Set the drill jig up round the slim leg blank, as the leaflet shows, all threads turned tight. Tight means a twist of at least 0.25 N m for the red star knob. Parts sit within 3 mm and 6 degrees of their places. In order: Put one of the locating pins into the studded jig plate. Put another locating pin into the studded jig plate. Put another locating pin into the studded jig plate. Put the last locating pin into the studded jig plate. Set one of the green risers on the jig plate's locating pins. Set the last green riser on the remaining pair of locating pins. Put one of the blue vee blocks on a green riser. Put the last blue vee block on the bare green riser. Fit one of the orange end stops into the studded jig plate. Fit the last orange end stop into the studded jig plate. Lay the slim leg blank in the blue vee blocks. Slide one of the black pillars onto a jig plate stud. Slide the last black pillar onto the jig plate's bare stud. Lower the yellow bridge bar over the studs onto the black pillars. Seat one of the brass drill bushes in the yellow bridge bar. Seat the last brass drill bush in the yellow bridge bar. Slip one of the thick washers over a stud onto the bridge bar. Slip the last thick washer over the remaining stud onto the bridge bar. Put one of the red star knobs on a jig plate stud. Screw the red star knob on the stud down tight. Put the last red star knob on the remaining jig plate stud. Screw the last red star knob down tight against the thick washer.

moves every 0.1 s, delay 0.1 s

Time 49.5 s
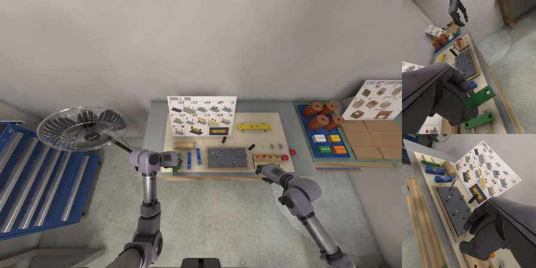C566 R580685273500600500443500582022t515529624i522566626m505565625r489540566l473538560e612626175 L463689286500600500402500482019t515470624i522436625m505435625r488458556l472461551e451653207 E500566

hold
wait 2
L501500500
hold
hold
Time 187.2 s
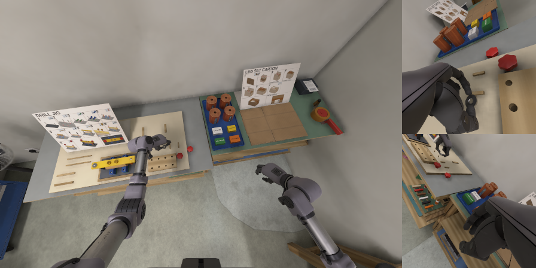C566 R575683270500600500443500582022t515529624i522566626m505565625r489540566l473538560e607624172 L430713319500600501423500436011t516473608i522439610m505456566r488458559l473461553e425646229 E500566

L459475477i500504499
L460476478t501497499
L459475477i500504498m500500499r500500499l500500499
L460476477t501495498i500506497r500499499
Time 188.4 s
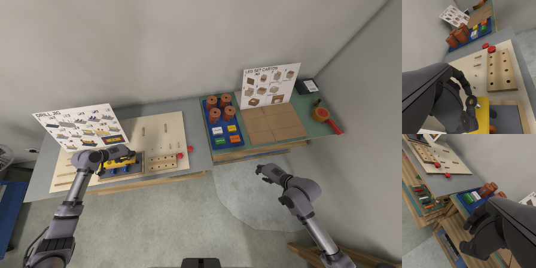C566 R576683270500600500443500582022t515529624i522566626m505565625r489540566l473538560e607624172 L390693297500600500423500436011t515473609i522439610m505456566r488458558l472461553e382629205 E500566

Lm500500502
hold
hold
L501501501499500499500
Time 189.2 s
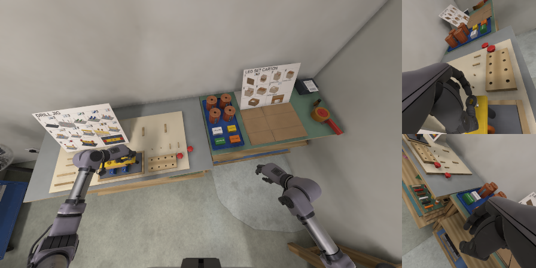C566 R576683270500600500443500582022t515529624i522566626m505565625r489540566l473538560e607624172 L390695297502600499423501436011t515473609i522439611m505456568r488459560l473461555e383630207 E500566

L500506500
L499504499
L500502500
hold
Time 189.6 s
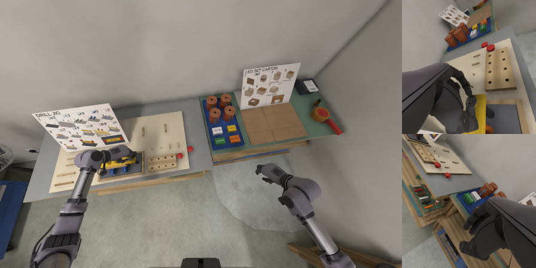C566 R576683270500600500443500582022t515529624i522566626m505565625r489540566l473538560e607624172 L391697297502600499423501436011t515473609i522439611m505456568r488459560l473461555e384631207 E500566

hold
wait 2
L500504500
L500508500t500497499i500503498r500500501
Lt500499500i500501500r500500501
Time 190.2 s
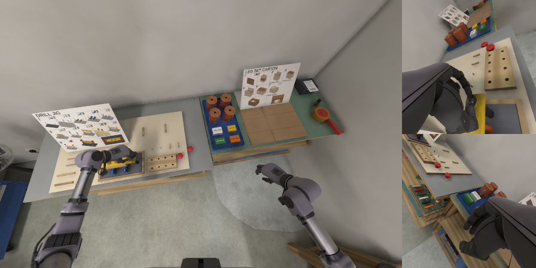C566 R576683270500600500443500582022t515529624i522566626m505565625r489540566l473538560e607624172 L391698297502600499423501436011t515473609i522439611m505456568r488459560l473461555e385632207 E500566

L500502500t500501500i500499500r500500499
Lr500500499
Lt500502500i500498500
Lt500503500i500494499m500500503r500501503l500501502
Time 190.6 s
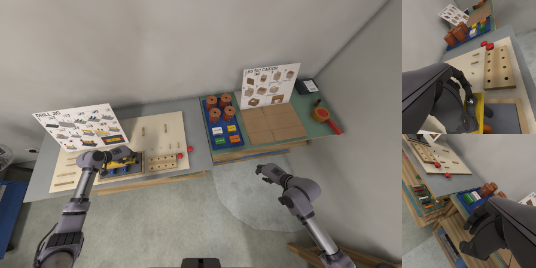C566 R576683270500600500443500582022t515529624i522566626m505565625r489540566l473538560e607624172 L391699297502600499423501436012t515474609i522438611m505456568r488459559l473461555e386632208 E500566

Lt500506500i501492499m500501504r500501505l500501503
Lt500506500i501492499m500500505r500501505l500501504
Lt500503500r500500504
Lt501500500m500500502
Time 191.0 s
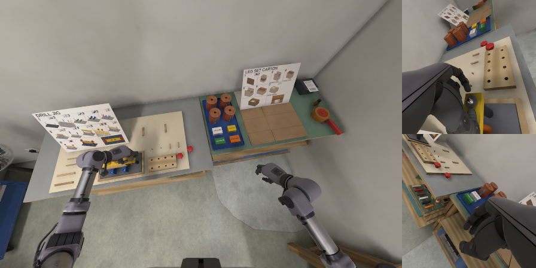C566 R576683270500600500443500582022t515529624i522566626m505565625r489540566l473538560e607624172 L391699297502600499423501436023t515480609i523429610m505456573r489460565l473463559e386632208 E500566

L500495500
L500487500t500499500
L500482500t500499500
L500483500
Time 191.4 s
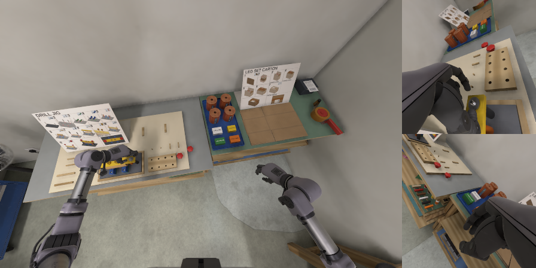C566 R576683270500600500443500582022t515529624i522566626m505565625r489540566l473538560e607624172 L391696297502600499423501436022t516479609i523429610m505457574r489460566l473463559e384631207 E500566

L500488500
hold
hold
hold
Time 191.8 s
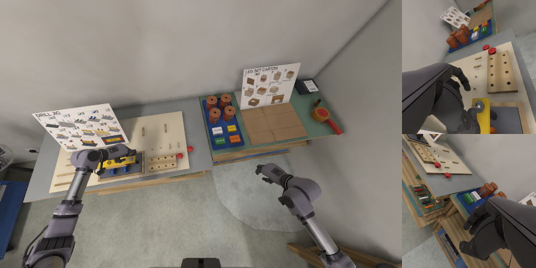C566 R576683270500600500443500582022t515529624i522566626m505565625r489540566l473538560e607624172 L391692297502600499423501436021t516479609i523429610m505457574r489460566l473463559e382629206 E500566

L500500500i500500501m500500501
Lt500503505i500495507m500500507
Lt499513513i501483515m500492528
Lt499526515i502472514m500465546
Lt500529509i502476507m500441542
Li502484499m500452522
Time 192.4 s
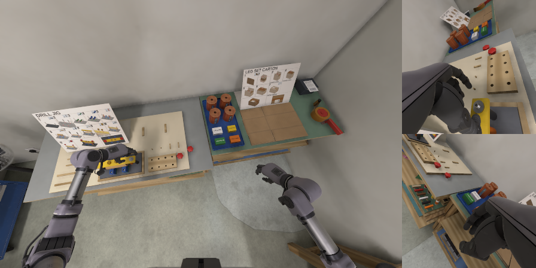C566 R576683270500600500443500582022t515529624i522566626m505565625r489540566l473538560e607624172 L391692297502600499423501436047t515491622i524410625m505449603r489460566l473463559e382629206 E500566

Lt501510498m500471503
Lt500503499m500487500
Lm500492500
hold
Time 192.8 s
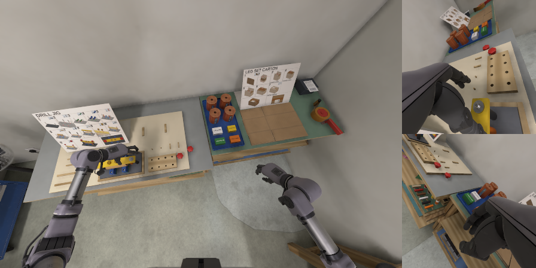C566 R576683270500600500443500582022t515529624i522566626m505565625r489540566l473538560e607624172 L391692297502600499423501436096t515512623i526397625m505398625r489460566l473463559e382629206 E500566

hold
hold
hold
L506496500t500492501i500502500m500503500
L514494500500499500500t500489501i499505500m500507500
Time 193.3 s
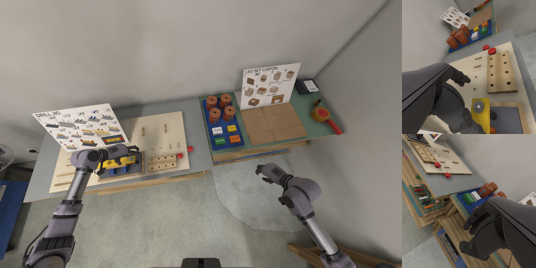C566 R576683270500600500443500582022t515529624i522566626m505565625r489540566l473538560e607624172 L391692297502600499423501436096t515512623i526397625m505393625r489460566l473463559e382629206 E500566

L529500501500498500500t500487501i499508500m500510500
L542510502500496500500t500489500i499506499m500511500
L550515506500495500500t500489500m500511500
L550516511500495501500t500489500i500504499m500511500
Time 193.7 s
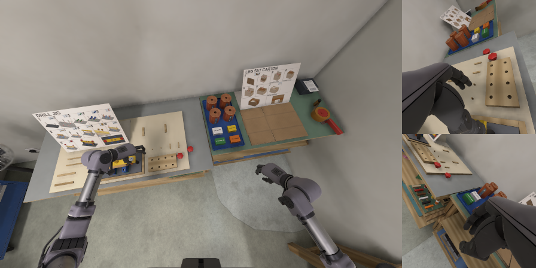C566 R576683270500600500443500582022t515529624i522566626m505565625r489540566l473538560e607624172 L404693298502600499426501433075t515497624i525408626m505405625r489460566l473463559e388635204 E500566

L545515519500496501500i499507499m500511500
L543516526500495501500t500494500i499510500m500511500
L541517530500495501500t500496500i499510500m500505500
L539516531501495501500i500505500m500504500
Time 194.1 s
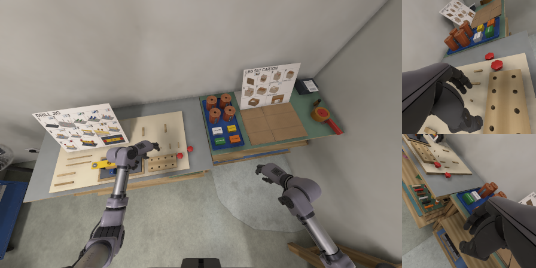C566 R576683270500600500443500582022t515529624i522566626m505565625r489540566l473538560e607624172 L423700307501600499431500428055t515487624i524416625m505419625r489460566l473463559e412647210 E500566

L539516533501495501500t499500500i500500499m500501500
L538516533500495501500t500495500i500501500m500504500r500500499l500500499
L537515532500496500500t500499500i500501500m500501500r500500501l500500501
L535515529501496500500t500495500i500504501m500502500r500500499l500500499
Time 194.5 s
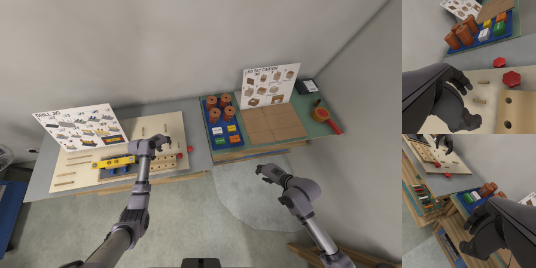C566 R576683270500600500443500582022t515529624i522566626m505565625r489540566l473538560e607624172 L439707320501600499436500423048t515484624i524419625m505422625r489460565l473463559e432649223 E500566

L527512523501496501500t500502500i500501500m500499500r500500501l500500501
L519508515
L509503507
L503501502
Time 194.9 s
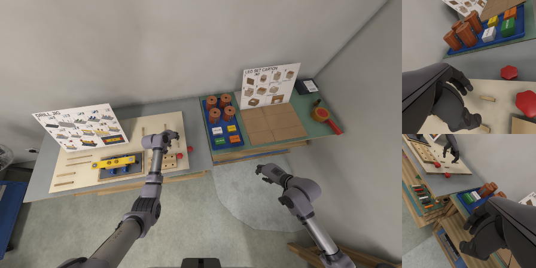C566 R576683270500600500443500582022t515529624i522566626m505565625r489540566l473538560e607624172 L450711329500600499439500420048t515484624i523421625m505422625r489460566l473463559e443646233 E500566

hold
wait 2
B499500499
B494499489
B484496471
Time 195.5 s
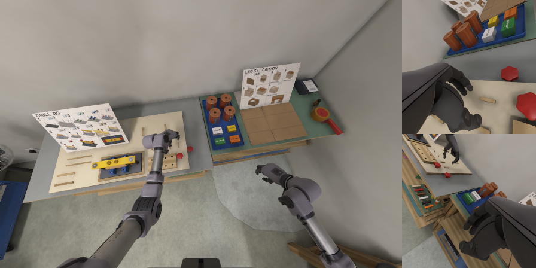C566 R576683269500600500443500582022t515529624i522566626m505565625r489540566l473538560e607624172 L450711329500600500439500421049t515485624i523421625m505421625r489460566l473463560e444646234 E500566

B474494454
B468493446
B470494451
B478495464
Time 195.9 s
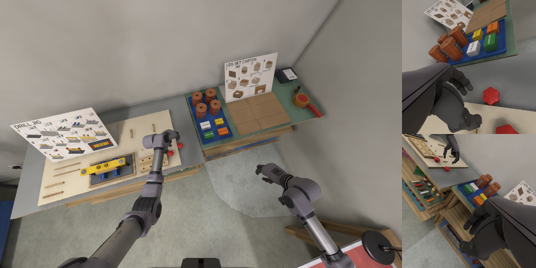C567 R585683271500600500444500583022t515529624i522566626m505565625r489540566l473538560e616624177 L461711331500600500439500421049t515485624i523421625m505421625r489460566l473463560e452646237 E500566

B491498484
hold
hold
hold
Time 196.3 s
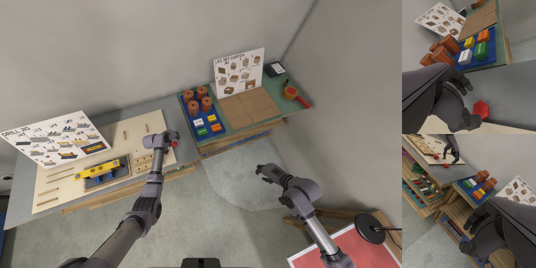C567 R578686272500600500443500582022t515529624i522566626m505565625r489540566l473538560e611627174 L453714331500600500440500420049t515485624i523421625m505421625r489460566l473463560e447649235 E500566

hold
hold
hold
L500507500
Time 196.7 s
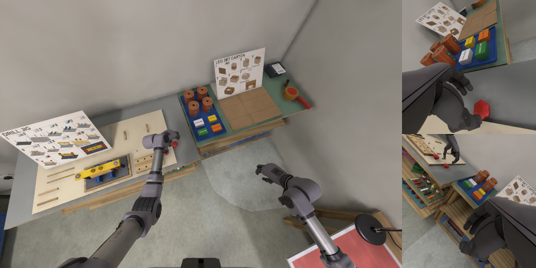C566 R578686272500600500443500582022t515529624i522566626m505565625r489540566l473538560e610627174 L453714330500600500440500420049t515485624i523421625m505421625r489460566l473463560e447649235 E500566

L499515500
L499521500
L498523500t500498500i500502500m500502500
L499520500t500495500i500505500m500505500
